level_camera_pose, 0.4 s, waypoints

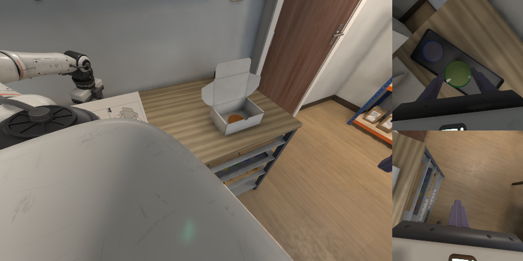R 437 302 184, 18 97 13, 58 0 -82, 0. L -462 466 547, -20 98 4, 16 0 99, 84. Base. Head 54 46. Camera 1363, 0 72 70, 100 0 0
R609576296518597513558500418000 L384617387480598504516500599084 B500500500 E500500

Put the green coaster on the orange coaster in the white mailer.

L413591388483598506536501593073
